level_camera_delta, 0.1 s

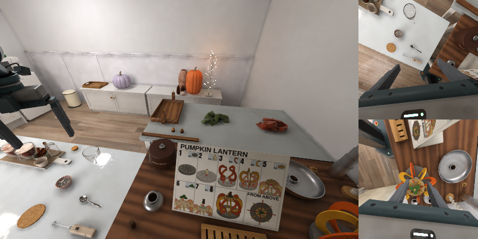R 533 384 136, 1 100 -1, 49 0 87, 62. L -443 287 313, 0 100 0, 91 0 41, 128. Base. Camera 639, 0 56 83, 100 0 0

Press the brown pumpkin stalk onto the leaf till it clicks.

R495497505501499501500 L500500500500500500500 B500500500
